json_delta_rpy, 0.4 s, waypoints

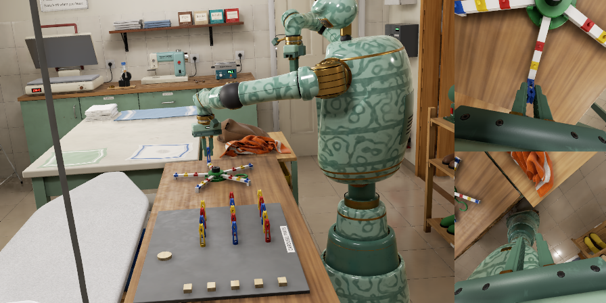R 299 -159 328, 0 0 -100, 0 -100 0, 21. L 577 93 60, 0 1 -100, 79 62 1, 12. Base. Camera -371 1798 598, 44 -86 -27, -90 -44 -7

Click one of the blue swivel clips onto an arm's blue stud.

{"right": {"position": {"x": -0.2, "y": 0.2, "z": 0.2}, "rotation": {"roll": -0.1, "pitch": -0.4, "yaw": 0.0}}, "left": {"position": {"x": 0.2, "y": 0.0, "z": 0.2}, "rotation": {"roll": -0.1, "pitch": -0.2, "yaw": 0.0}, "grip": 0.30}, "base": {"forward": 0.2, "left": -0.4, "turn_left": 0.0}}
